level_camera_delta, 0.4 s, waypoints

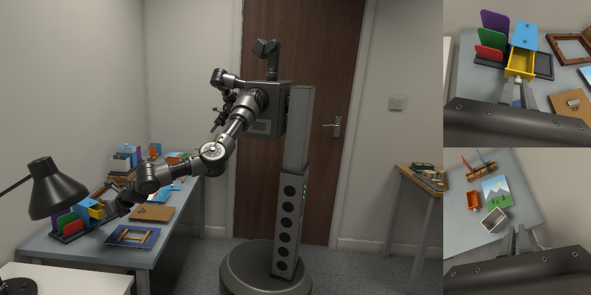R -55 447 1991, -55 82 15, 27 0 96, 8. L -425 559 973, -67 64 38, 49 0 87, 14. Base. Camera 1397, 1 28 96, 100 -3 0

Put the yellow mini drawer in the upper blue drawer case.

R500500500500500500501 L454499526500500500486 B500500500
